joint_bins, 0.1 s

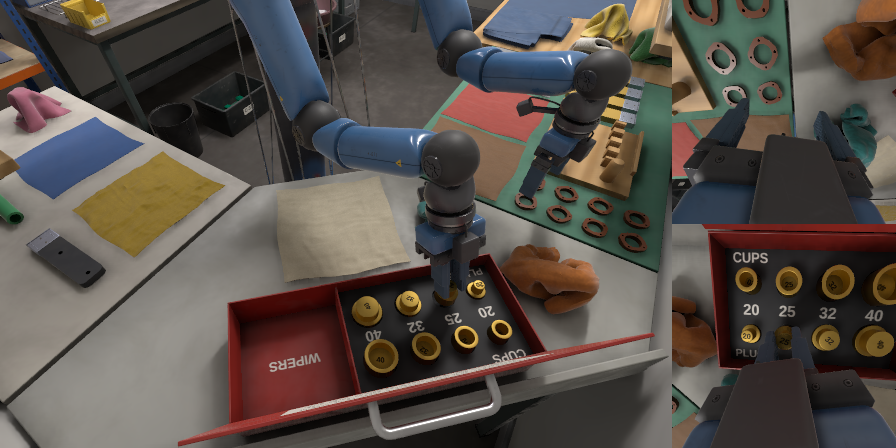R joints 0 29 88 -6 -96 14, 665 -238 98, 34 -10 -93, -27 -96 0, 23. L joints -12 39 74 0 -113 12, 630 100 105, 0 0 -100, 0 -100 0, 94. Torso joints 615. Base. Camera 782 -570 625, -50 40 -77, 64 77 -2

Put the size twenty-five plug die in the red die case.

128 127 128 128 129 128 0 128 128 128 128 128 128 255 128 128 128 128
